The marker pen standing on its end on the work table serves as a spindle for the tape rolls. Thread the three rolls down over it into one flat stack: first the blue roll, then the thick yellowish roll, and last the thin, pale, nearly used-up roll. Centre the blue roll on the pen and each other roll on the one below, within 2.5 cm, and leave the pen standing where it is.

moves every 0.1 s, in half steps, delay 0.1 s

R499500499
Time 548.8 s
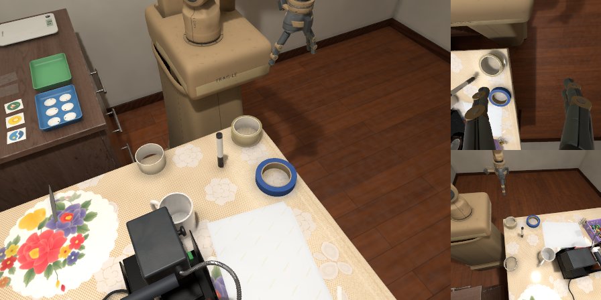C550 R542622434500600500590500544106t500436622i510562623m490562623e501539457

Rt500497499i500503499m500503499
Rt500489494i500512494m500512494
Rt500479486i500522486m500522486
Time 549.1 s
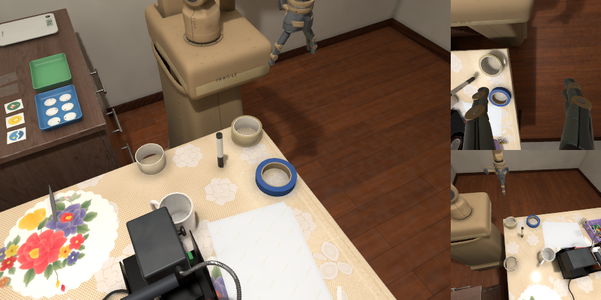C550 R542622434500600500590500544106t500430619i510569621m490569621e501539457

Rt500475480i500526480m500526480
Rt500480482i500521482m500521482
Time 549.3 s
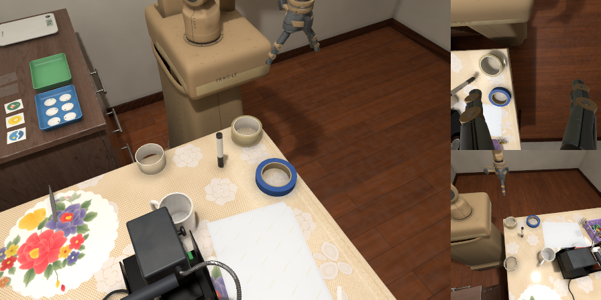C550 R542622434500600500590500544106t500415608i510585609m490585609e501539457

hold
hold
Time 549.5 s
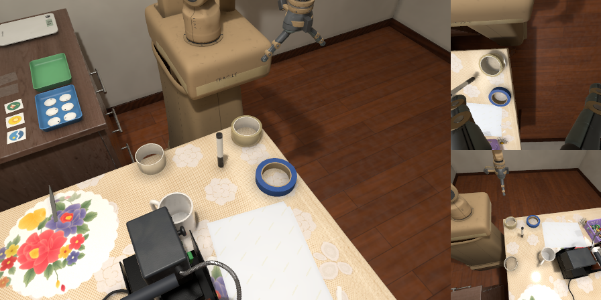C550 R542622434500600500590500544106t500411604i510592603m490592603e501539457

hold
R499500496t500498497i500502498m500502498
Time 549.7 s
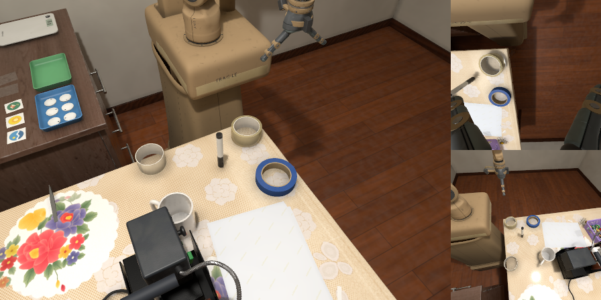C550 R542622434500600500590500544106t500408601i510591604m490591604e501539457

R497508486499506499500t500507506i500497503m500497503
R494516475494512497500t500511509i500490507m500490507
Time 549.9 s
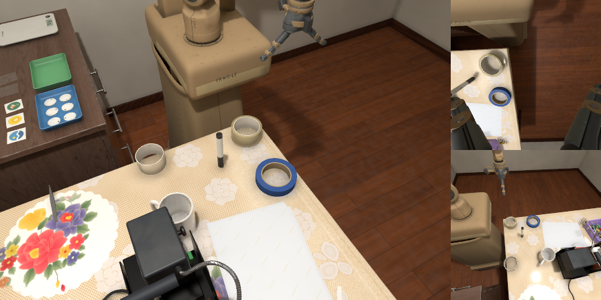C550 R541623432501600499591500541106t500414607i510589605m490589605e501540457

R491526461490518496500
R488536449487522496500i500489507m500489507
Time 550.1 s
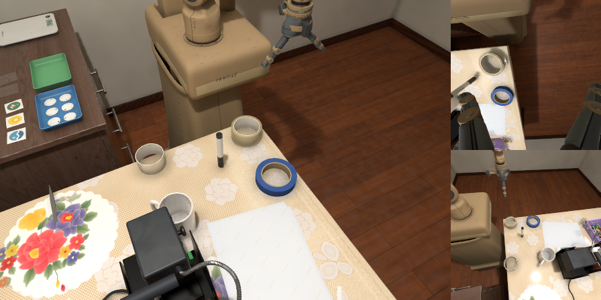C550 R540627428502600494594500533106t500424615i510581611m490581611e502540455

R488542441486526495500i500495503m500495503
R486544437483530495500i500495504m500495504
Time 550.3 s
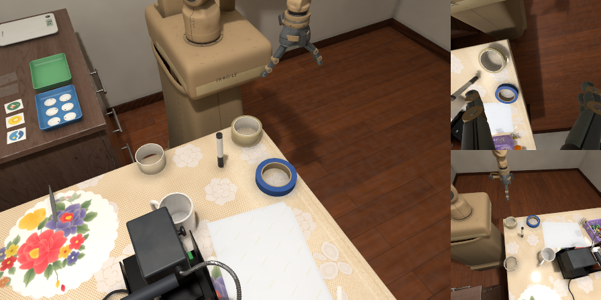C550 R539632421503599489597500523106t500420612i510578613m490578613e503542453

R486544434482532496500t500503502i500496503m500496503
R486544434480530497500t500507505i500498501m500498501
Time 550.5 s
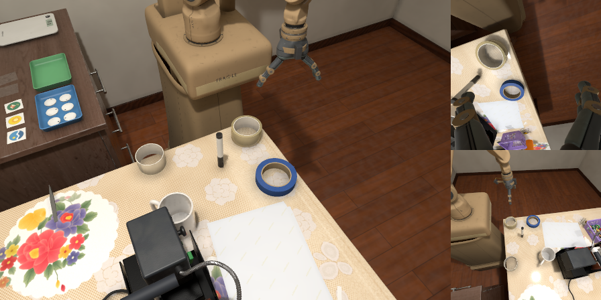C550 R538637413502598482599500511106t500421612i510576615m490576615e505544449

R488544435480530497500t500517509i500491504m500491504
R488546435482530499500t500502501i500499500m500499500
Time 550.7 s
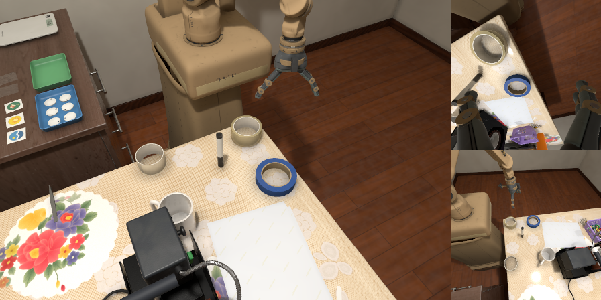C550 R536642406500597475600500500106t500430618i510572616m490572616e508547445

R488546435480530500500i500501500m500501500
R486544434480530503500
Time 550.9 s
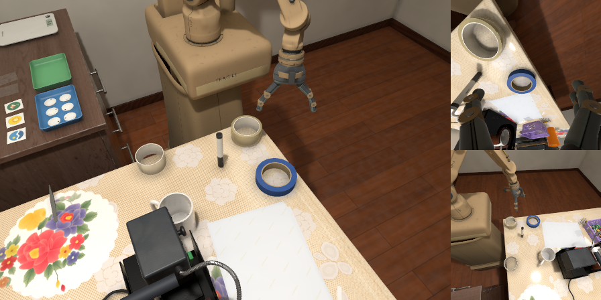C550 R535646401497596471600500491106t500427616i510573616m490573616e510552441

R488544432480530503500
R489544434480532503500
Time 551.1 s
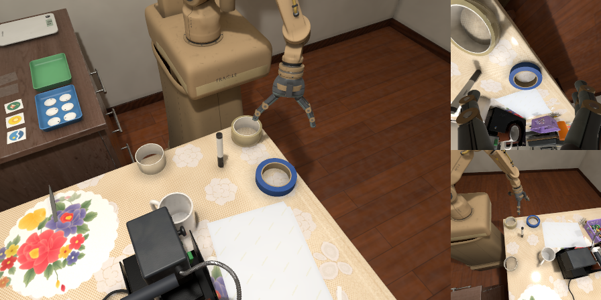C550 R534651394492593465598501479106t500425615i510575616m490575616e513557437

R489546437482530505500
R489546437482530505500
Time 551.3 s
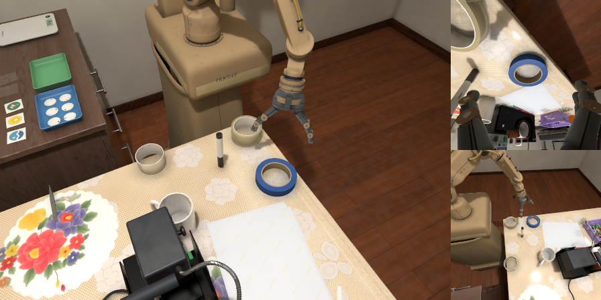C550 R532656387486591461595501468106t500425615i510575616m490575616e516564434

R491544441482528505500
R492542451483526506500
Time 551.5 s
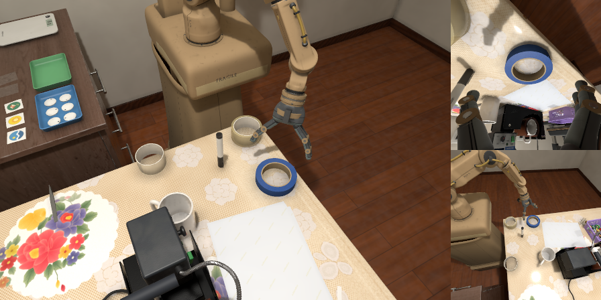C550 R531661380479588457590500457106t500425615i510575616m490575616e517572431

R494536466487520504500
R497530480492514503500
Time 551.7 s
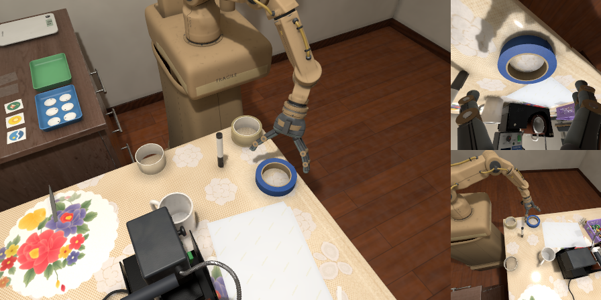C550 R530666376474585455586500450106t500425615i510575616m490575616e519580429

R498516490494508503500
hold
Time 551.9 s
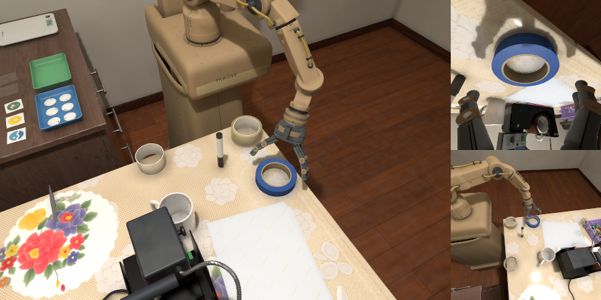C550 R530668375471584454584500447106t500425615i510575616m490575616e519583429

hold
hold
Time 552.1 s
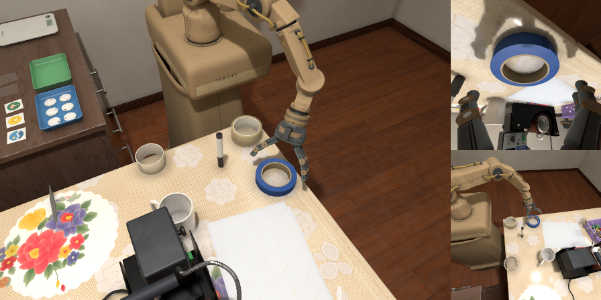C550 R530668375471584454585500447106t500425615i510575616m490575616e519583429

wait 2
R499500499
R497500497
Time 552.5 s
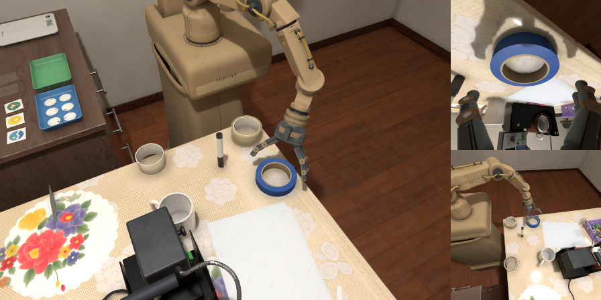C550 R530668375471584454585500447106t500425615i510575616m490575616e519583429

hold
hold
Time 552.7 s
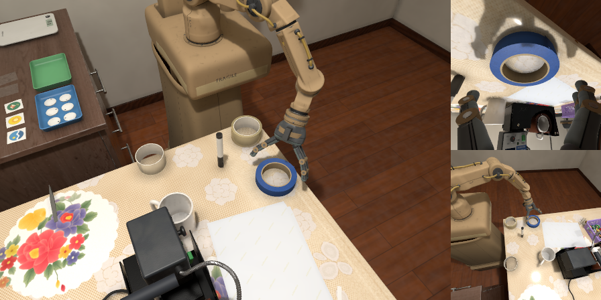C550 R530668375471584454585500447106t500425615i510575616m490575616e519583429

hold
R501524501t500503502i500495503m500495503
R500546503
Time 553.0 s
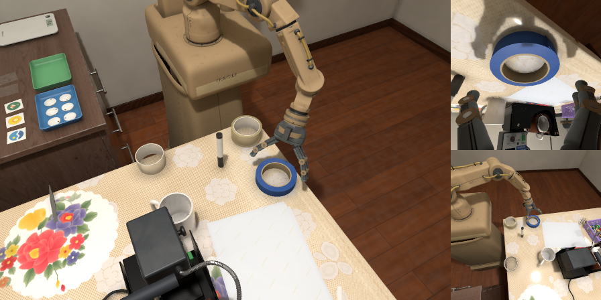C550 R530670375471584454585500447106t500425615i510574616m490574616e520586429

R499546501t500503502i500495503m500495503
R500536500t500503502i500497502m500497502
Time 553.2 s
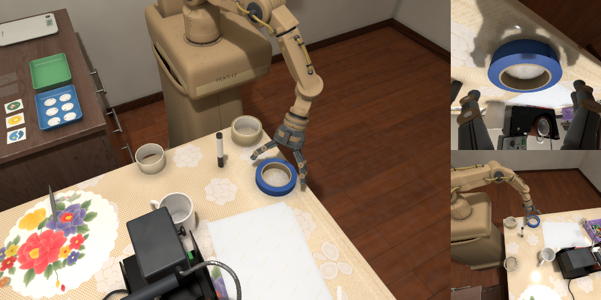C550 R530674375471584454585500447106t500427616i510571618m490571618e520590428

R500518500t500503503
Rt500502501i500498501m500498501
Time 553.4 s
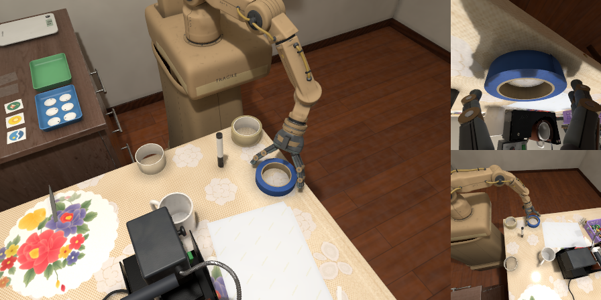C550 R530677375471584454585500447106t500428617i510570619m490570619e520593429

R499500499t500514506i500488505m500488505
Rt500501500i500499500m500499500
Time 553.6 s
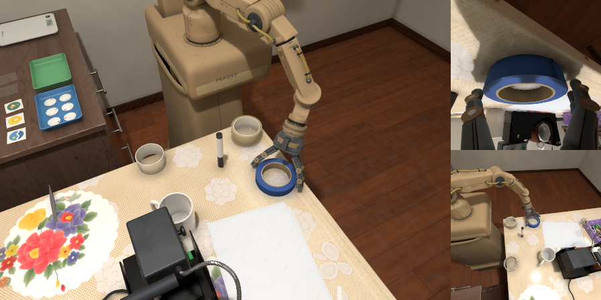C550 R530677375471584454585500447106t500430619i510569619m490569619e520593429

Rt500501501i500501500m500501500
Rt500495498i500499502m500499502
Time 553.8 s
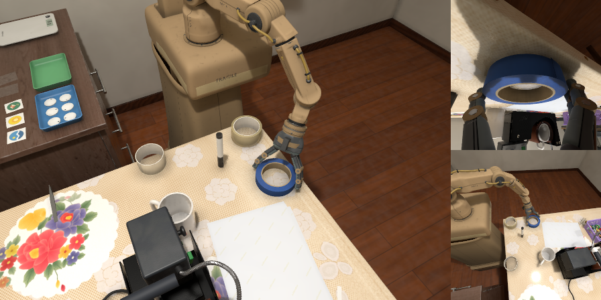C550 R530678375471584454585500447106t500435621i510564621m490564621e520593429

Ri500491503m500491503
Rt500509504i500494503m500494503
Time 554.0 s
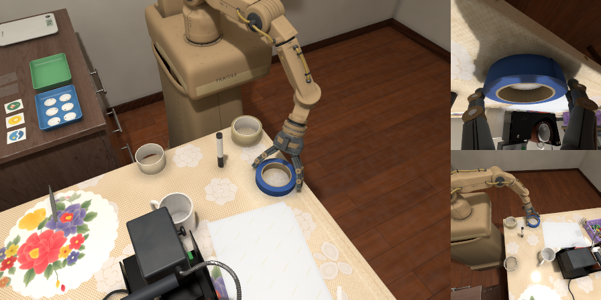C550 R530678375471584454585500447106t500432620i510566622m490566622e520593428

Rt500505503i500499501m500499501
Rt500507502i500497500m500501500
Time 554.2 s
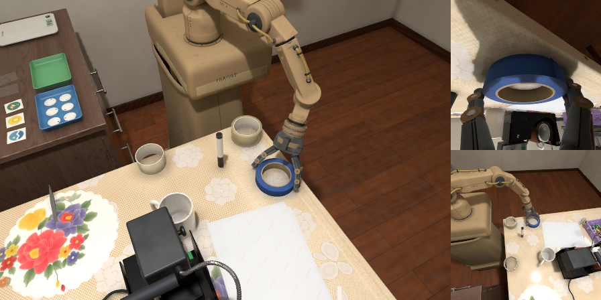C550 R530678375471584454585500447106t500435621i510560623m490561623e520593428

Rt500508503i500492502m500490503
Rt500523506i500479505m500478505
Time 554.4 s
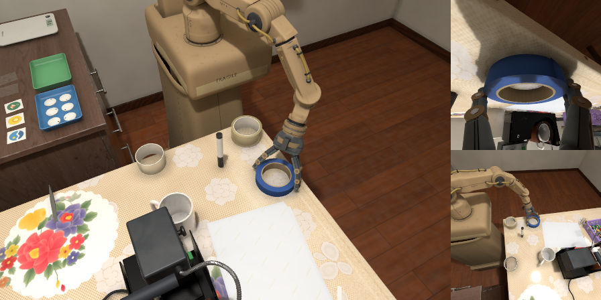C550 R530677375471584454585500447106t500438622i510558624m490560624e520593429

Rt500538505i500469504m500467504
Rt500540505i500469504m500468504
Rt500541504i500468502m500468502
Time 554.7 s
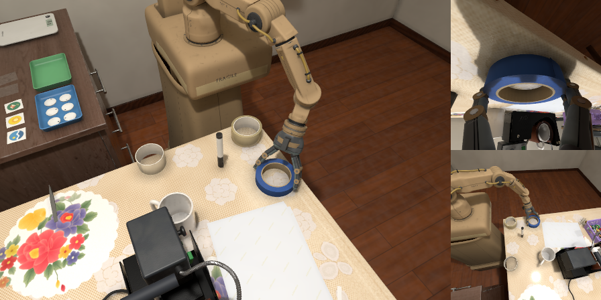C550 R530677375471584454585500447104t500439623i510557624m490558624e520593429

R499498499
R499494499500502500500m500469503
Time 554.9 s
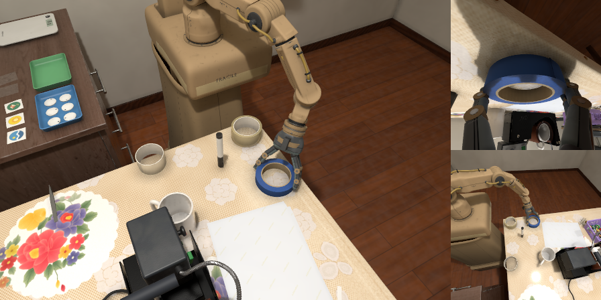C550 R530677375471584454585500447104t500439623i510557624m490558624e520593428

R499486499499504499500
R500474500499506499500
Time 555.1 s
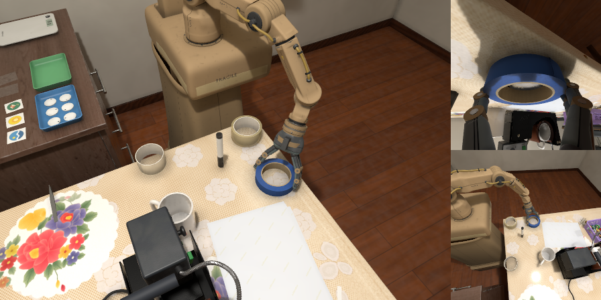C550 R530676375471584454584499445104t500439623i510557624m490558623e520591428

R500452500500510500500
R497432500501514501500
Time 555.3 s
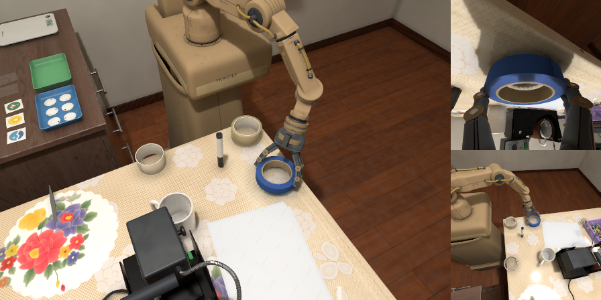C550 R531669375468584456581499441104t500439623i510557624m490558623e520588429

R494418500500520500500
R492410500500524500500
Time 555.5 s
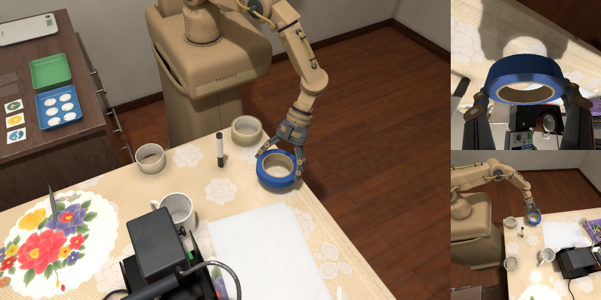C550 R530662375466584457578499437104t500439623i510557624m490558623e520582429

R479410505500526500500
R462416510500528500500
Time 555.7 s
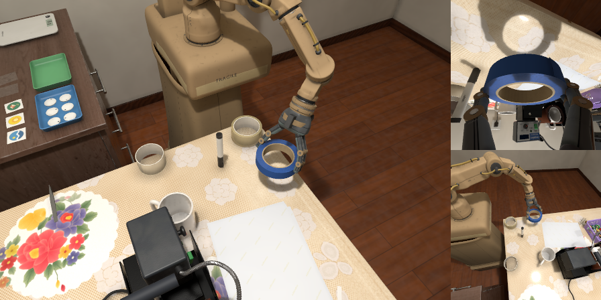C550 R528652376463584461571499430104t500439623i510557624m490558623e518575430

R442430516501528501500
R428446522501528501500
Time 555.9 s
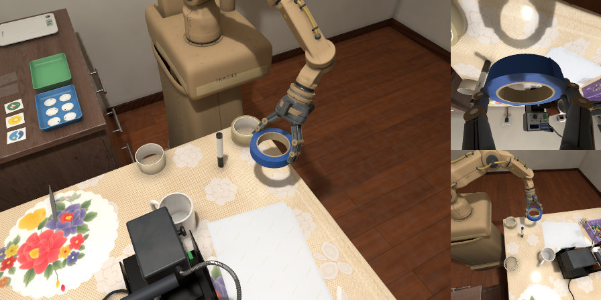C550 R520642378458584466561499421104t500439623i510557624m490558623e515568431

R418466527500528503500
R413482527500526503500
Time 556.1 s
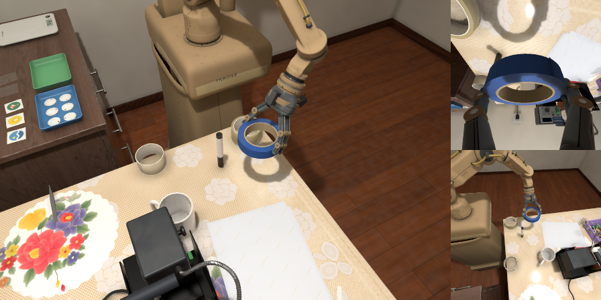C550 R514640381456584470555499417104t500439623i510557624m490558623e511561432

R413490527501522501500
R418492527501520501500
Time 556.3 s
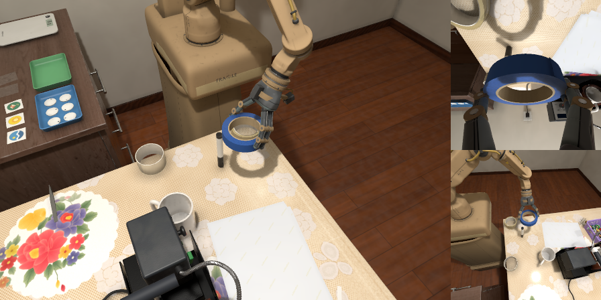C550 R504639384453584474548499412104t500439623i510557624m490558623e506557432

R435496521500516503500t500540504m500468503
R454498513500512503500
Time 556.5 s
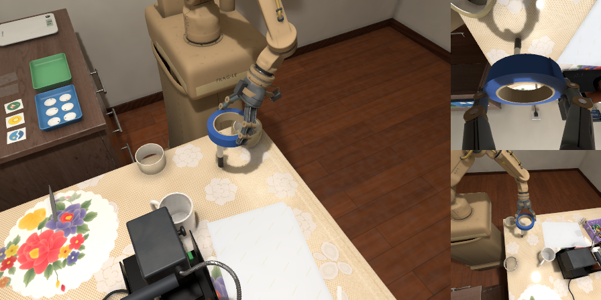C550 R497638387451584476543499410104t500439623i510557624m490558623e503554433

R473498507
R490500502500502500500
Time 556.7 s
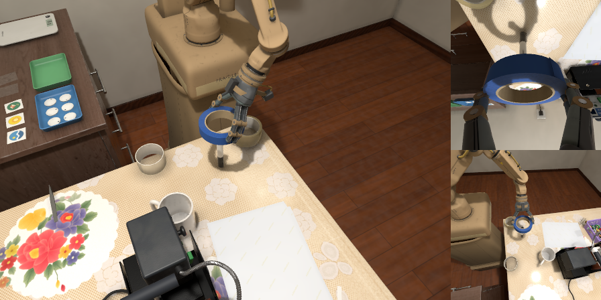C550 R494638388451584478540499408104t500439623i510557624m490558623e502553433

hold
hold
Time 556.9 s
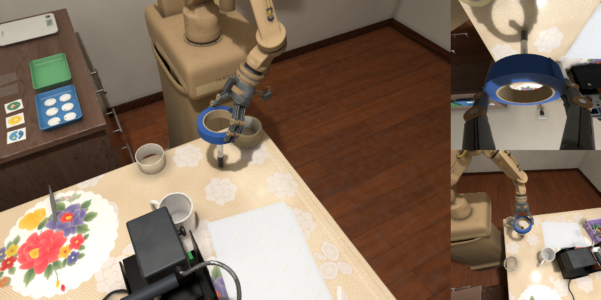C550 R494638388451584478540499408104t500439623i510557624m490558623e502553433

R499526499501500501500
R499554499
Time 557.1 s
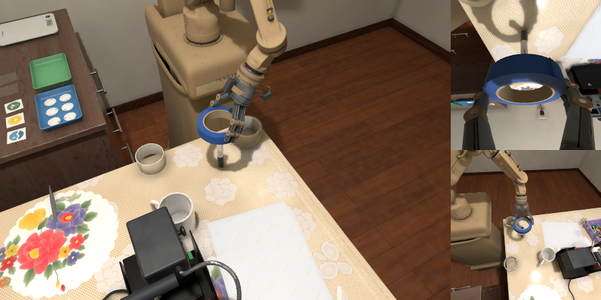C550 R494640388450584478540500408104t500439623i510557624m490558623e502555432

R499578499501502501500
R499594499
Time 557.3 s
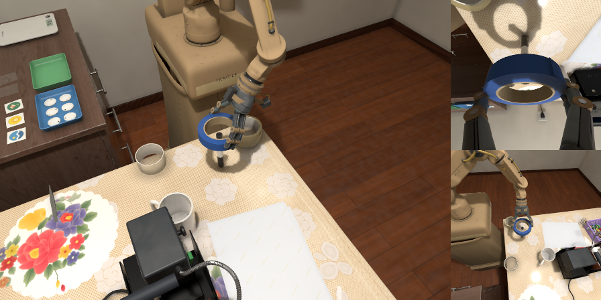C550 R493652388449583479539501408104t500439623i510557624m490558623e505560428

R499602499
R499600499
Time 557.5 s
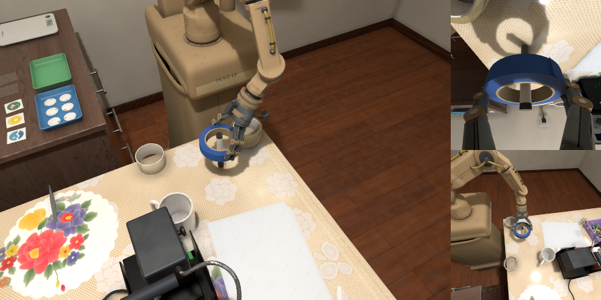C550 R493663388449583479539501408104t500439623i510557624m490558623e507569424

R499584499
R500564500
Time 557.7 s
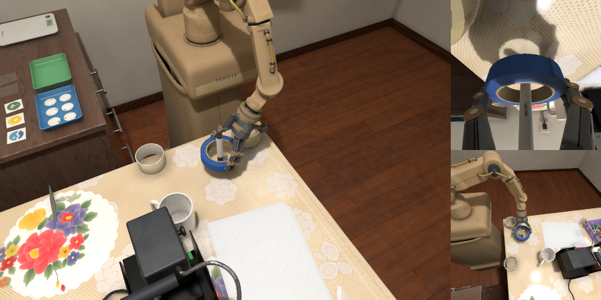C550 R493672388449583480539501408104t500439623i510557624m490558623e508577422

R500544500
R499528499
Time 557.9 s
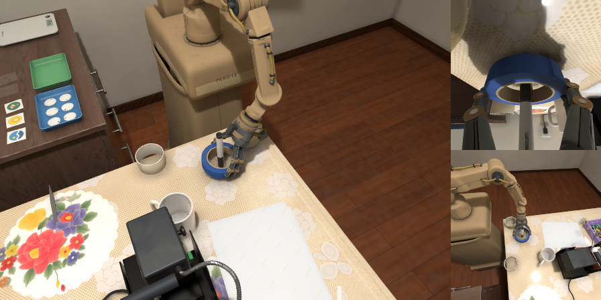C550 R493676388449583479539501408104t500439623i510557624m490558623e509582421

R497514500
hold
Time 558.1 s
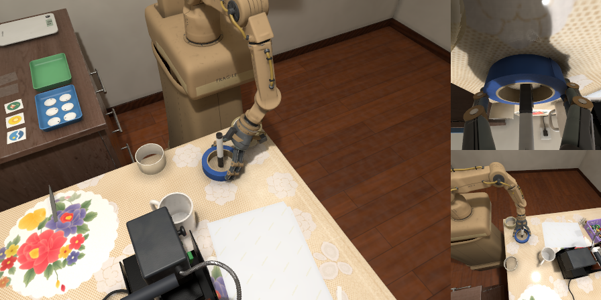C550 R493677388449584479539501408104t500439623i510557624m490558623e509583421

hold
hold
R499500499t500519504i500484503m500483503
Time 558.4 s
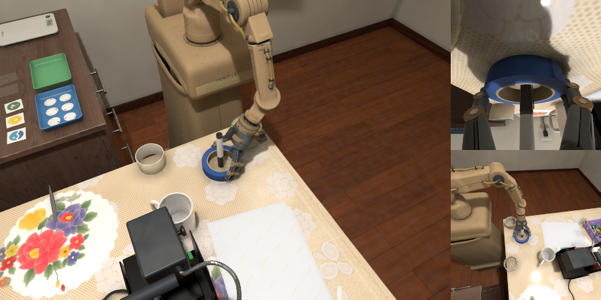C550 R493677388450584479539500408105t500438622i510557624m490558623e509583421

Rt500501500i500500501m500500501
Rt500499500i500501500m500501500
Rt500499500i500502500m500501500
Rt500499500m500501501
Rt500499499i500502500m500502500
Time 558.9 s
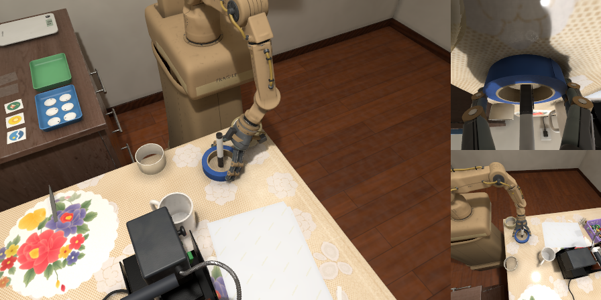C550 R493677388449584479539500408106t500435622i510560624m490562623e509583421

Rt500495498i500506498m500506498
R501490501t500495497
R504474507t500497499i500505498
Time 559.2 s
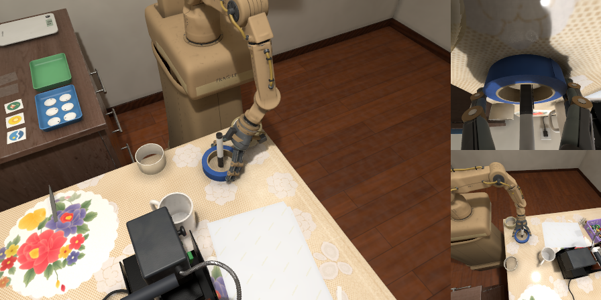C550 R494677388449584479539500408106t500432620i510564622m490565622e509582421

R514464522499500499500
R526458542t500501500i500502499m500501499
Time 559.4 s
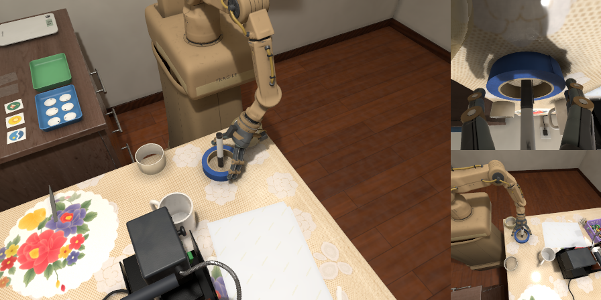C550 R495674389450584479539500408106t500431619i510566622m490566621e510577423

R538456559
R545460571
